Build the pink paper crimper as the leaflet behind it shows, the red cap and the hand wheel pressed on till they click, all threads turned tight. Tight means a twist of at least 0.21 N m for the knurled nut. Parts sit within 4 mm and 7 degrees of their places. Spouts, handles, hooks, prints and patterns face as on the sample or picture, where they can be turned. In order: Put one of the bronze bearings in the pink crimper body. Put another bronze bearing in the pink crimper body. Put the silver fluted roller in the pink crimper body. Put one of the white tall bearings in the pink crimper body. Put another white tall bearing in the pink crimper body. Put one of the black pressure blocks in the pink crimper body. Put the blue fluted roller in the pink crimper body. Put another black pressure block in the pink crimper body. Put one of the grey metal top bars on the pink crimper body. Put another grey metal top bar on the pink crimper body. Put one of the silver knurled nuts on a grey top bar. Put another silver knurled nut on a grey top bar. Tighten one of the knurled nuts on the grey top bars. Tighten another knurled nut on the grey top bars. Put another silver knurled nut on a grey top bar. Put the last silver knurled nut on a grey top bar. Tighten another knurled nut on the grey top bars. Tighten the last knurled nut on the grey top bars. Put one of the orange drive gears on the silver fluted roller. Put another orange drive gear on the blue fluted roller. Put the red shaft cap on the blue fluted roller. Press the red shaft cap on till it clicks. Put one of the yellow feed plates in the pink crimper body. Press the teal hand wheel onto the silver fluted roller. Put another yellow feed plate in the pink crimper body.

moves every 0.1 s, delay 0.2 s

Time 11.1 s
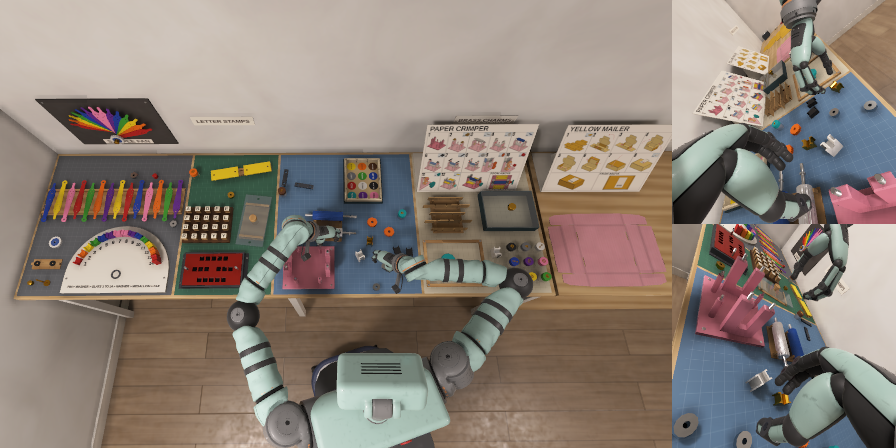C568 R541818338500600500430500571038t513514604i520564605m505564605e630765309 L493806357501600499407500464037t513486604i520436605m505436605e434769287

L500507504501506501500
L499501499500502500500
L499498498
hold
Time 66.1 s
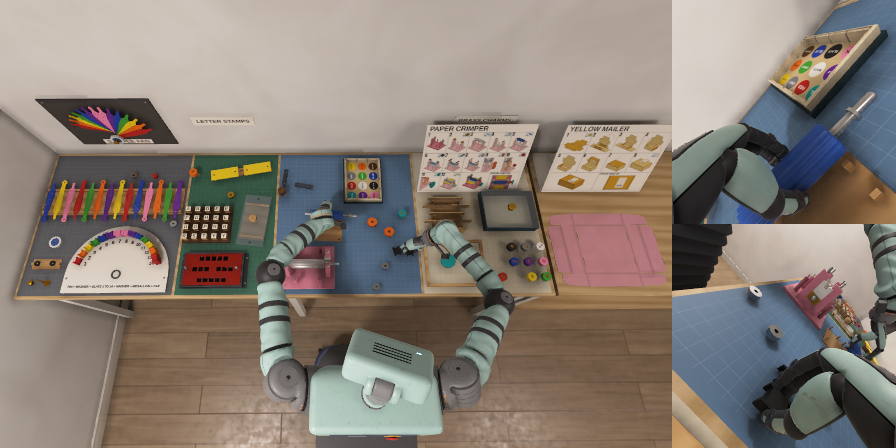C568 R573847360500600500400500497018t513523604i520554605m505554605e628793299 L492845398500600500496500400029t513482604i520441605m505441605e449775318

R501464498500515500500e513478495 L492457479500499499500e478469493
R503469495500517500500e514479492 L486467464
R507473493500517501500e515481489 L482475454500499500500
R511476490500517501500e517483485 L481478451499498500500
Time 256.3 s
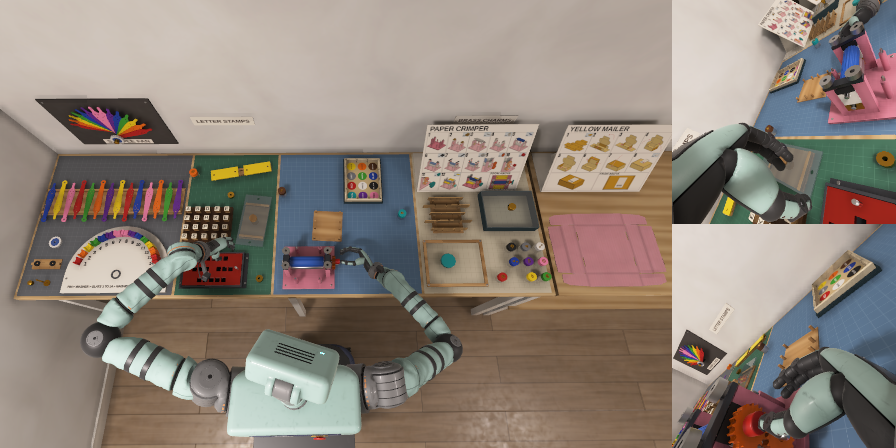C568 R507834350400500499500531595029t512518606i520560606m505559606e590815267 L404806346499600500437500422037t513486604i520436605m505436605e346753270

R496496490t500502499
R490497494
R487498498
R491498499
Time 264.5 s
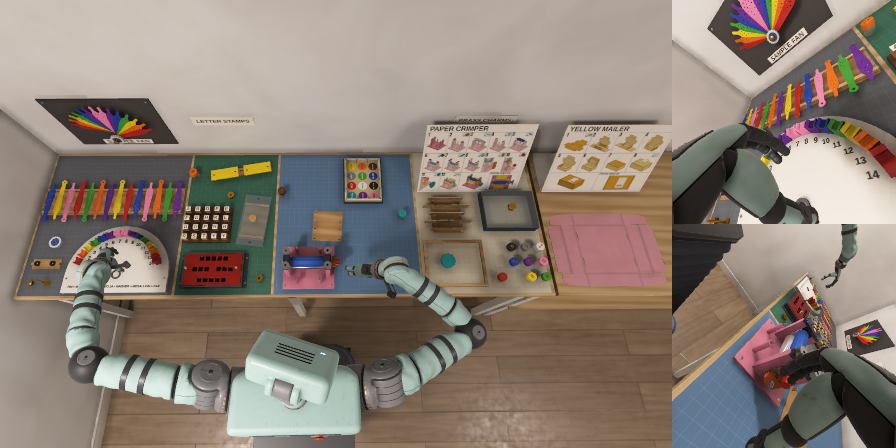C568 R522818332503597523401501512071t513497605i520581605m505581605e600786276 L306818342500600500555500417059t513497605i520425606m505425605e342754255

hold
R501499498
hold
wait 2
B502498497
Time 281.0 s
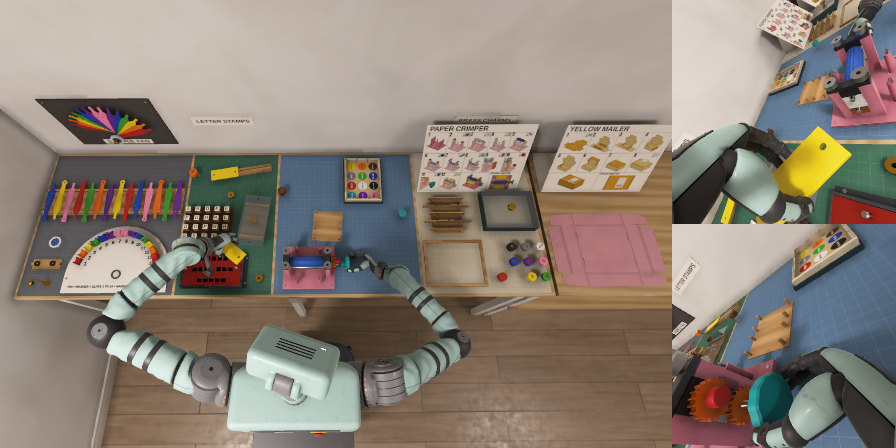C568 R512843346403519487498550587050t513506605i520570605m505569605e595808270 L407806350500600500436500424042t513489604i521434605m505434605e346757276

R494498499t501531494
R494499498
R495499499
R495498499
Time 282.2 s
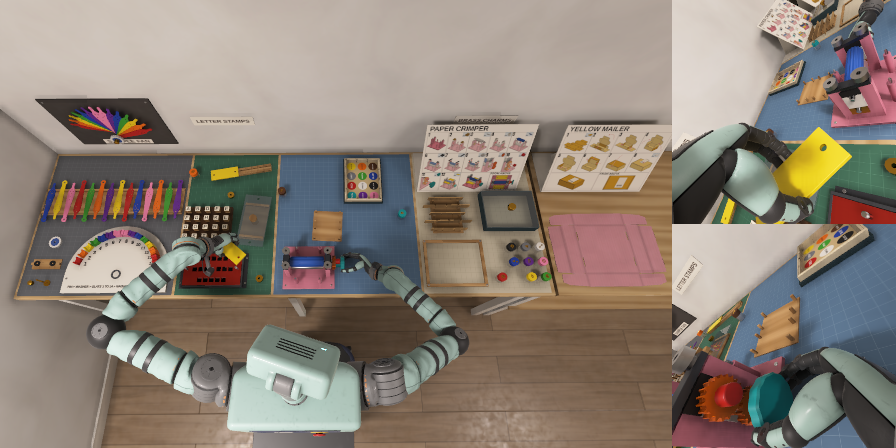C568 R507843346402518488499550587050t513507605i521570605m505569605e594808272 L407806350500600500436500424042t512489604i521434605m505434605e346757276

R497499499
R495499499
R493499499
R491499498
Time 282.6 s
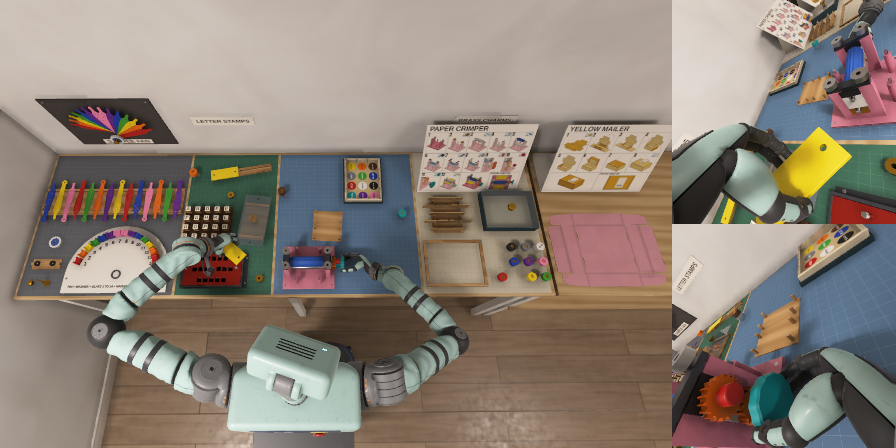C568 R507843346402518488499550587049t513507605i520570605m502567605e593808272 L408806350500600500436500424042t512489604i521434605m505434605e346757276

hold
hold
hold
hold
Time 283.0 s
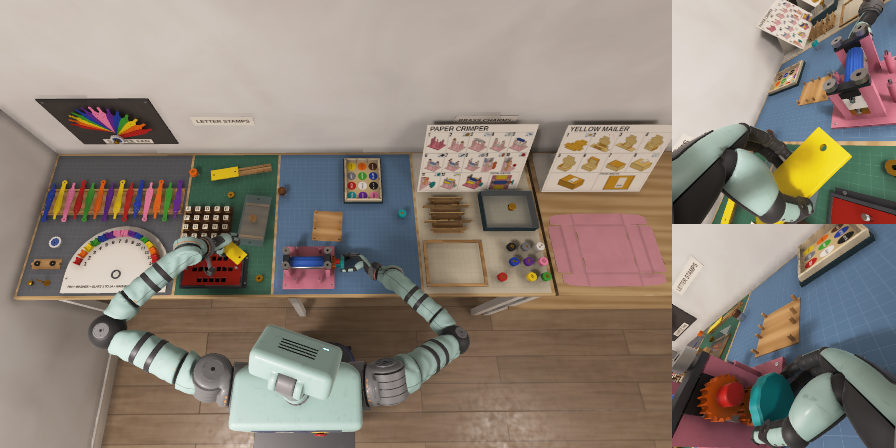C568 R507843346402518489499550587048t513507605i520570605m501567605e593808273 L408806350500600500435499424042t512489604i521434605m505434605e346757276

hold
R490500498 Lt502478496
R488500498
R488499498
R488499498
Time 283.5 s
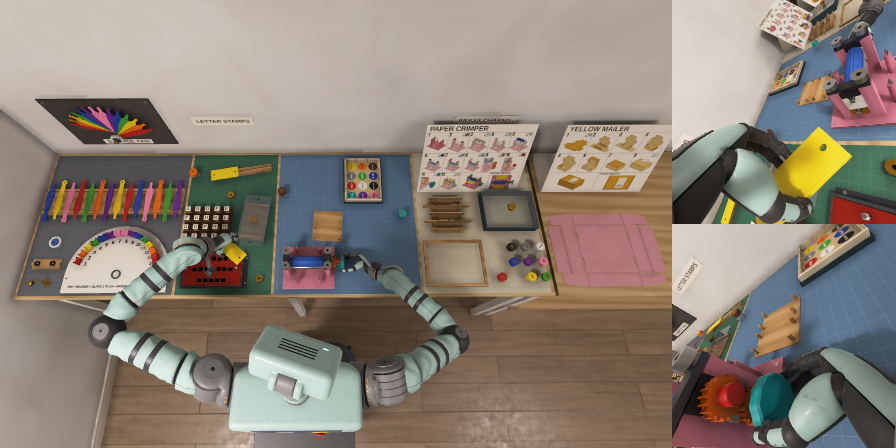C568 R507843346402518489499550587048t513507605i519569605m501567604e593808273 L408806350500600500436500424042t513489604i521434605m505434605e346757276

hold
hold
hold
hold
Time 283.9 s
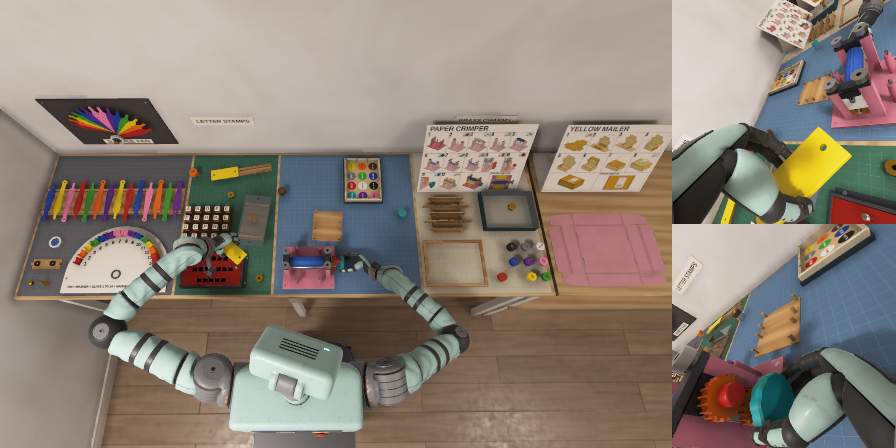C568 R506843346402518489499550587048t513507605i519569605m501566604e593808273 L408806350500600500436500424042t513489604i521434605m505434605e346757275

R492499498t506556474i498469491m503474490
R496499498t505550480i498472493m503477492
R498499498t504545485i498476495m503480494
R501499498t503542488i498478496m502481495
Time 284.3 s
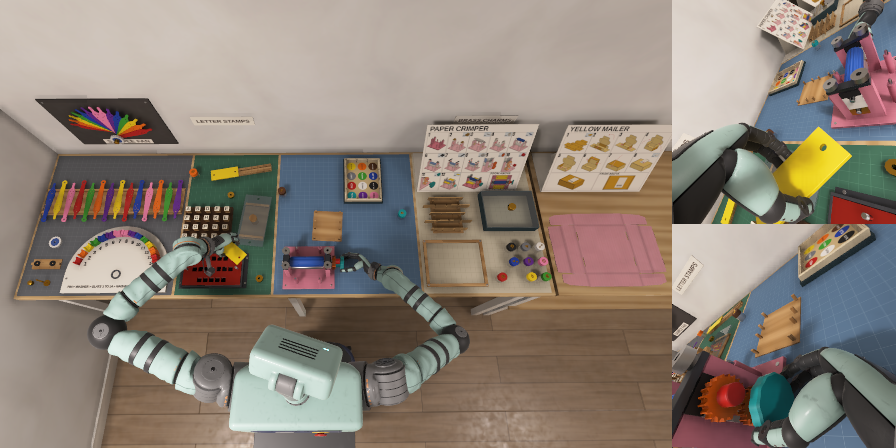C568 R507843346402518488499550587048t513507605i520569605m502566604e593808273 L408806350500600500436500424042t513489604i521434605m505434605e346757275

R503499498t502539489i498479496m501482495
R504499499t502537490i498480496m501483495
R505498499t501536491i498480497
R506498499t501535492i498481497m501484496
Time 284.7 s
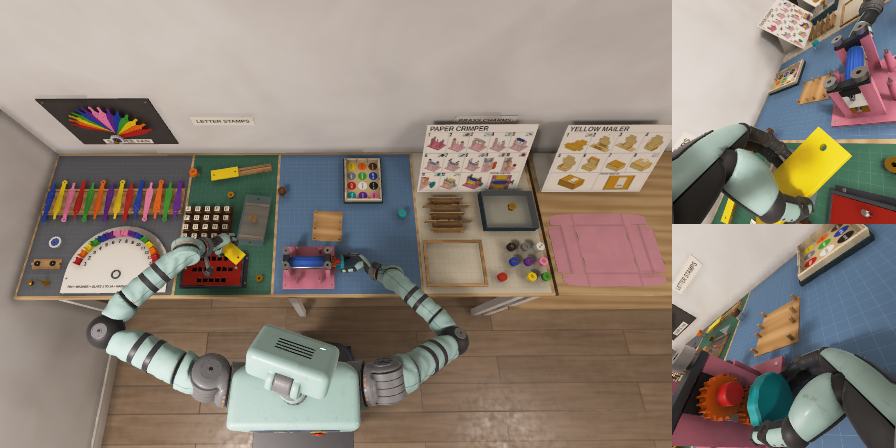C568 R507843345402518488499550587049t514506605i520569605m504567605e594808272 L407806350500600500436500424042t513489604i521434605m505434605e346757275

hold
Rt501534492i498482497
Rt501534493
R504499499t501533493
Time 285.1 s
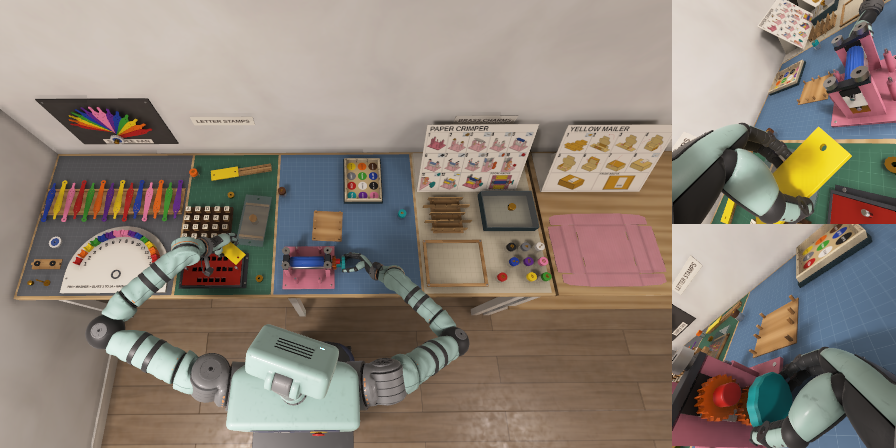C568 R508843345402518488499550587050t514506604i521570605m504568605e594808271 L407806350500600500436500424042t513489604i521434605m505434605e346757276

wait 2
R500498499 L509498501500498500500
R496498499t501525496i498487498m500488497 L519499504500495500500
R496498499t500509500i500496500m500496499 L532500509500491500500
R497498499t500499500i500501500m500501500 L541502512500488500500
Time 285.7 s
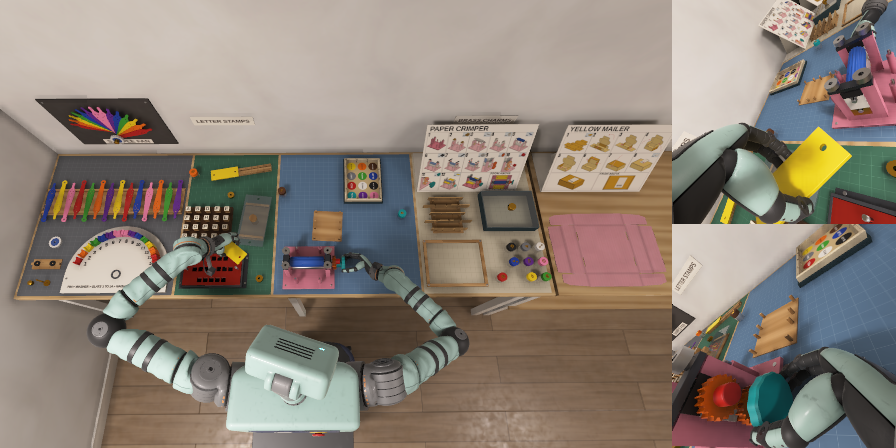C568 R508843345402518489499550587050t514506604i521569605m505567605e594808271 L409806350500600500437500422042t513489604i521434605m505434605e346757277

Rt500499500i500501500m500501500 L547502514501486500500
R500498499t500499500i500502500m500502500 L551502515501485500500
Rt500499500i500502500m500502500 L552502515500485500500
R501499499t500495499i500505500m500506500 L552502515500485500500
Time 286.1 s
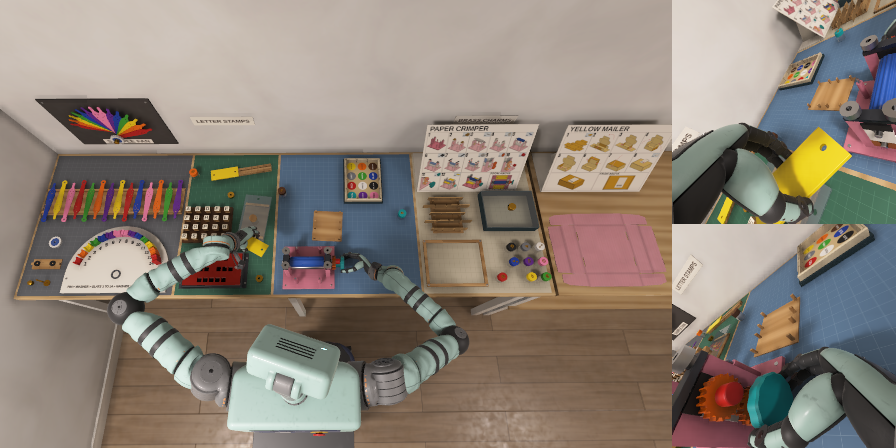C568 R507843346402518488499550587054t514503604i521571605m504569605e594808272 L428808356500600499453499412042t513489604i521434605m505434605e354760291

R502499499t499493499i499510500m501510500 L552502515501485500500
R504498499t499495500i499508500 L552504514501485500500
R509497499t499498501i499503500 L550511510501485500500
R512495498t499501501 L547518504501485500500t503478496i498510498m500511497
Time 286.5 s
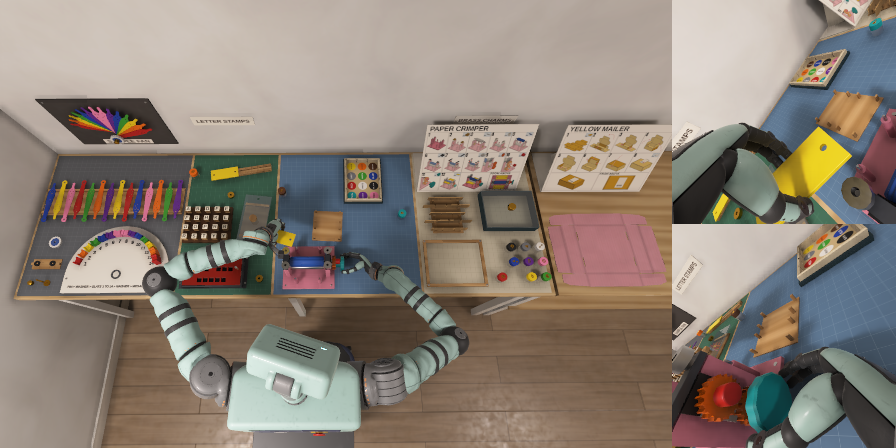C568 R508843346402518488499550587068t514498604i521579605m505577605e594808272 L451809364500600499475499403042t513489604i521434605m505434605e373762310

R509481498 L539524498500486500500
R505466499501499499500 L529528493500489500500
R504461500503497496500t500501500 L516529491501494500500
R505463500506494493500 L506527491501497500500
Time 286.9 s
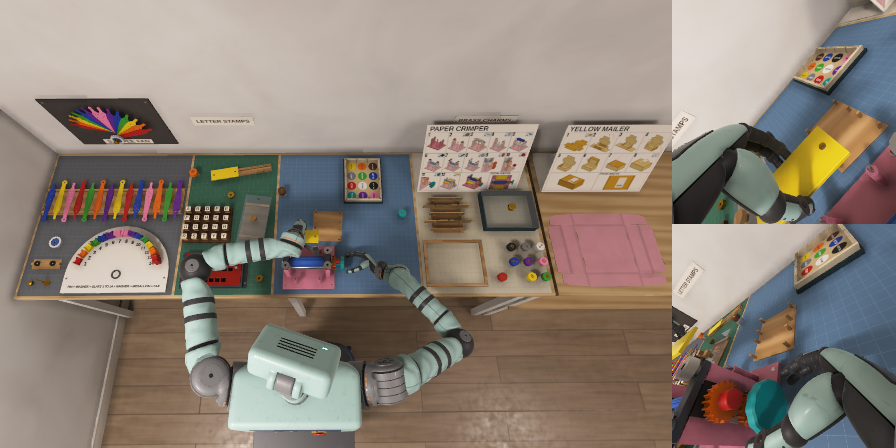C568 R512837345402518488499550587070t513498605i520580605m505580605e596806270 L471819365499600499496499400042t514489604i520434605m505434605e396765320

R507471501508492490500 L501522492500499499500
R508481501509490489500 L499516493
R509486501510490489500 L499508495t500478496
R509489501510490488500
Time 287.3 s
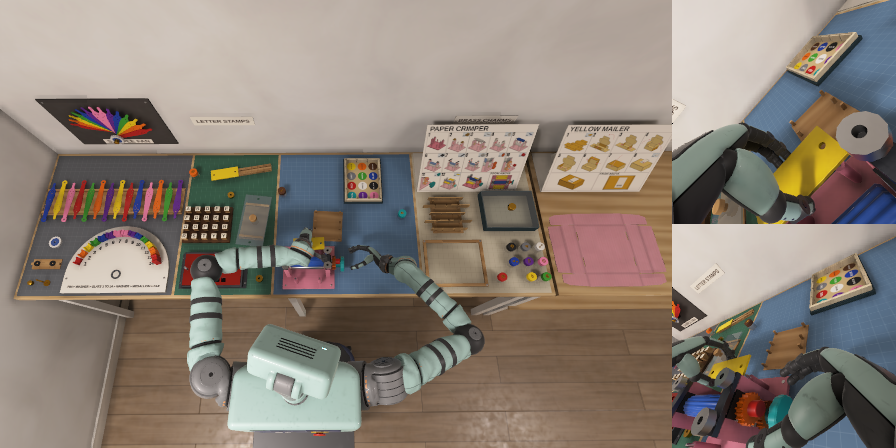C568 R516824346407532481496541591069t513499605i520580605m505580605e600794272 L474830362500600499501499400042t514489604i520434605m505434605e402772321

R509489501509490488500
R508489501509491489500
R508490501510491489500
R508490501510491488500
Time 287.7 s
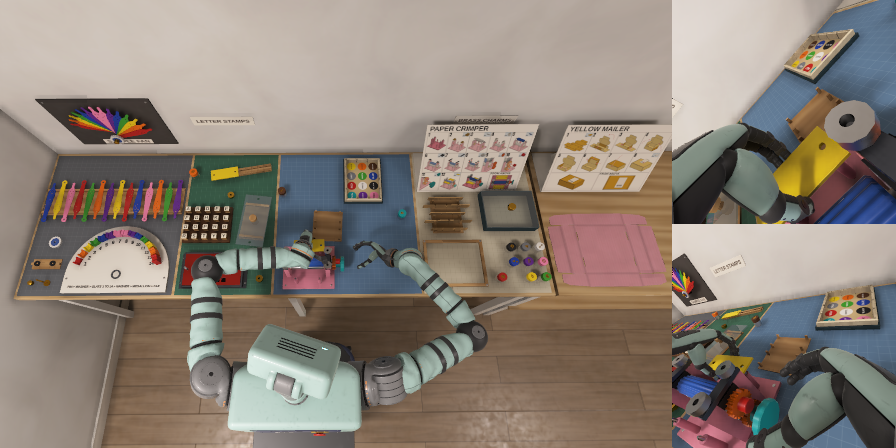C568 R520821346416548474489531594069t513499605i520580605m505580605e601789274 L474832361500600499500499400042t514489604i520434605m505434605e402773321

R508490501509491488500
R508490500509490488500
R508490500510490488500
R508490500510491489500
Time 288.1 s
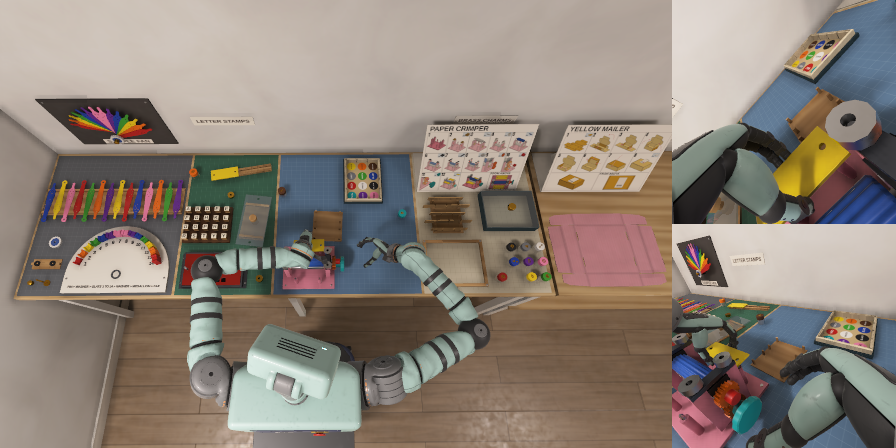C568 R525817347433568472478518596069t513499605i520580605m505580605e601784275 L474832361500600499500499400042t514489604i520434605m505434605e402773321

R507490500509491489500
R507489500509491488500
R508490500509491488500
R508490500510491488500 Lt499478496i500510499
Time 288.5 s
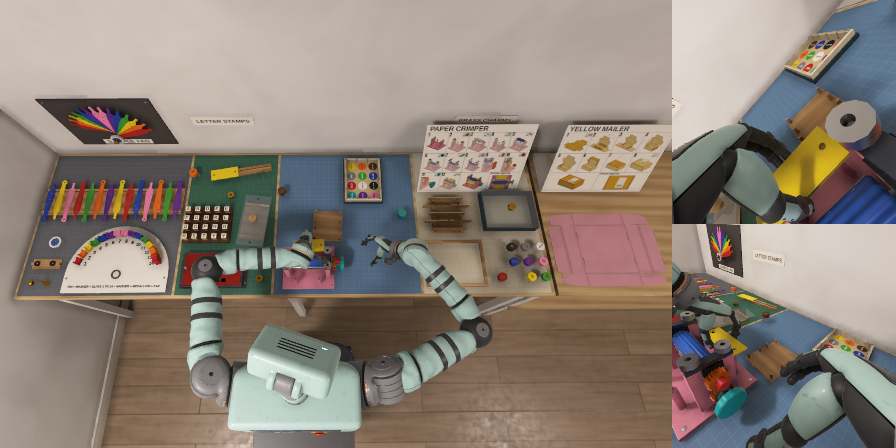C568 R529814348450583474467509594069t513499605i520580605m505580605e601780276 L474832361500600499500499400042t514489604i520434605m505434605e402773321

R508490499510491489500
R508491499509490489500
R507491499509490488500
R507491499509491488500
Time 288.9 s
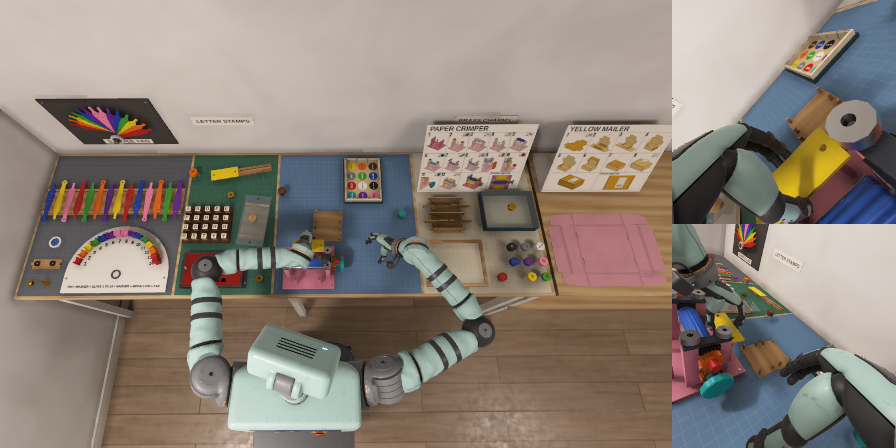C568 R534811348469593482455503589069t513499605i520580605m505580605e602777276 L474832361500600499500499400042t512489604i520434605m505434605e402773321

R508491500509491488500
R508490500509491489500 Lt503478496
R507491499509492490500
R506493498508493491500
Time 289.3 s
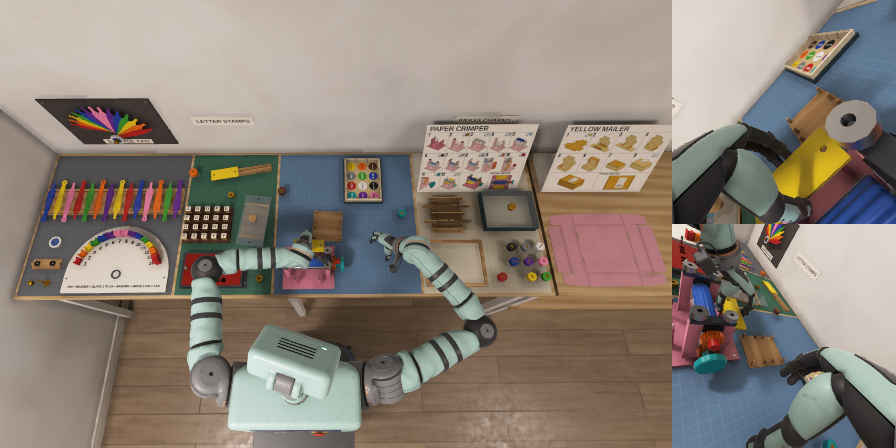C568 R539808349489599492442500582069t513499605i520580605m505580605e602774276 L474832361500600499500499400042t511489604i520434605m505434605e402773321

R503496499504496494500
hold
R499498499
hold
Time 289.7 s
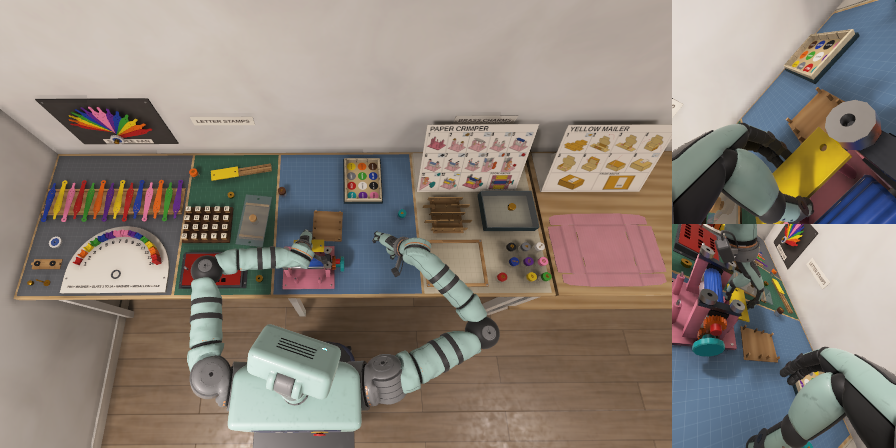C568 R541806349500600501436500577069t513499605i520580605m505580605e603772275 L474832361500600499500499400042t513489604i520434605m505434605e402773321

hold
hold
R498499498
L498498499
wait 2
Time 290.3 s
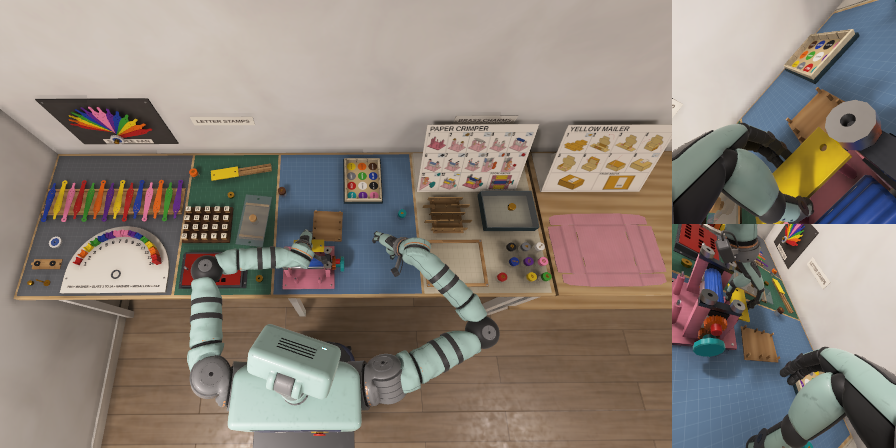C568 R541806349500600500436500577069t513499605i520580605m505580605e602771275 L474832361500600499500499400042t513489604i520434605m505434605e402773321

hold
L498500498500500499500
L497501497501501497500
L497502497501501496500
L498503498
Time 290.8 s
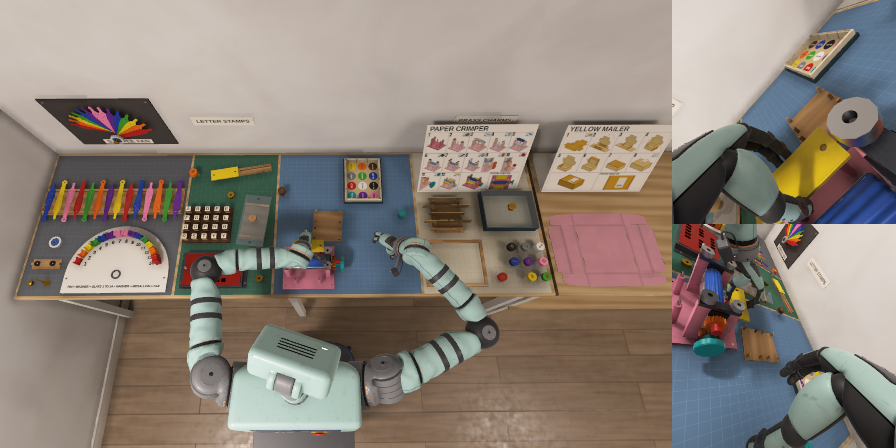C568 R541806349500600500436500577069t513499605i520580605m505580605e602771275 L474832361501600499500499400042t513489604i520434605m505434605e401773321

L499504499
R499498499 L499504499
L499504499
L499504499
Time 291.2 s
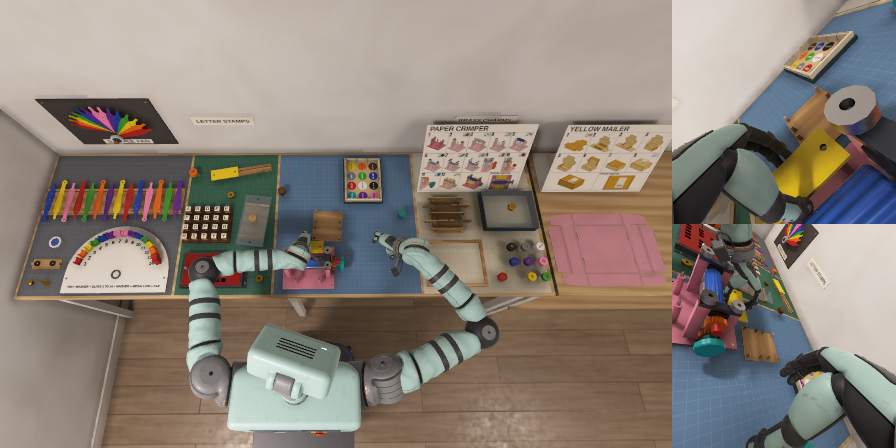C568 R541806349500600500436500577069t513499605i520580605m505580605e602772275 L473834361504600500500500400042t513489604i520434605m505434605e399775321

L499504499e501501500
L499503499
L499502498
hold
